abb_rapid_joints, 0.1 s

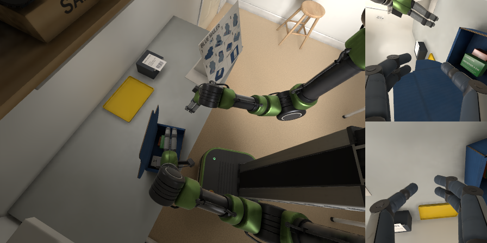R joints -11 -7 114 -41 -107 -70, 453 -228 908, 29 -2 -96, 25 97 6, 28, tips 0 -23 146, 12 22 147, -12 22 147. L joints -9 7 104 27 -102 -66, 514 -17 1004, 12 -91 -39, -7 39 -92, 52, tips 0 35 146, 12 -33 146, -12 -34 147. Torso joints 696. Base. Camera 492 170 1617, -2 -39 -92, -98 -17 9
T_ROB_R: MoveAbsJ [-11.5,-7.0,114.3,-41.4,-106.8,-70.2], vmax, fine, tool0;
T_ROB_R: g_MoveTo 28.2;
T_ROB_R: Set_thumb [0.0,-23.2,145.7];
T_ROB_R: Set_index [11.5,22.2,146.6];
T_ROB_R: Set_middle [-11.5,22.0,146.9];
T_ROB_L: MoveAbsJ [-8.5,6.8,104.1,26.7,-102.3,-65.7], vmax, fine, tool0;
T_ROB_L: g_MoveTo 51.6;
T_ROB_L: Set_thumb [0.0,35.0,145.9];
T_ROB_L: Set_index [11.5,-33.3,146.1];
T_ROB_L: Set_middle [-11.5,-33.9,146.6];
Set_torso [695.8];
Set_base [0.0,0.0,0.0];

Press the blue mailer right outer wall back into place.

T_ROB_R: MoveAbsJ [-19.9,-2.7,108.5,-40.2,-104.1,-67.0], vmax, fine, tool0;
T_ROB_R: g_MoveTo 28.7;
T_ROB_R: Set_thumb [0.0,-23.5,145.8];
T_ROB_R: Set_index [11.5,21.6,147.0];
T_ROB_R: Set_middle [-11.5,21.7,147.2];
T_ROB_L: MoveAbsJ [-2.0,9.4,102.3,34.7,-105.1,-59.6], vmax, fine, tool0;
T_ROB_L: g_MoveTo 51.5;
T_ROB_L: Set_thumb [0.0,35.7,146.0];
T_ROB_L: Set_index [11.5,-33.4,146.4];
T_ROB_L: Set_middle [-11.5,-34.6,146.3];
Set_base [0.1,0.2,0.0];
